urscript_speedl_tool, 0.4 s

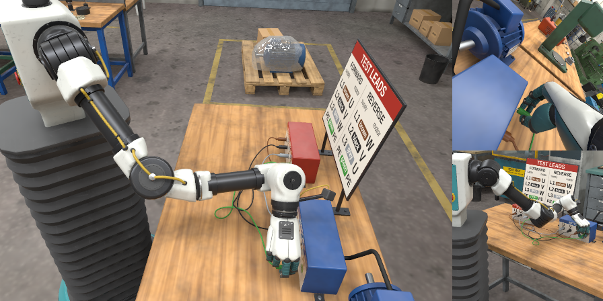R 163 722 478, 0 100 0, -5 0 -100, 9, tips 15 33 125, 25 56 126, 6 57 126, -10 43 55, -22 41 51. Base. Camera 780, 1 61 79, 100 -2 0

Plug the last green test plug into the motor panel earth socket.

speedl(in_tool([0.026, 0.000, -0.001, 0.00, -0.01, -0.02]), a=5)
rq_move(255)
set_thumb([0.000, 0.000, 0.000])
set_index([0.000, 0.000, 0.000])
set_middle([0.000, 0.000, 0.000])
set_ring([0.000, 0.000, 0.000])
set_little([0.000, 0.000, 0.000])
set_base([0.000, 0.000, 0.000])
